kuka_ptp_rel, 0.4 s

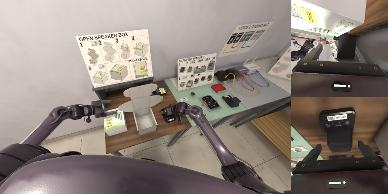R joints 17 23 -30 88 -43 -53 49, 546 -107 62, 42 20 -88, -45 89 -1, 110. L joints -28 50 15 102 -46 15 31, 453 309 159, 61 -64 -48, 71 70 -3, 101. Torso joints 861. Base. Head 10 52. Camera 129 14 744, 61 10 -79, 17 -99 0

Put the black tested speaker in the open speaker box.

R: PTP_REL {A1 -0.06, A2 -0.18, A3 -0.30, A4 -0.07, A5 0.62, A6 -0.39, A7 0.03}
R: GRIP(70.0)
L: PTP_REL {A1 13.37, A2 0.79, A3 -11.53, A4 -7.44, A5 1.71, A6 1.18, A7 -7.13}
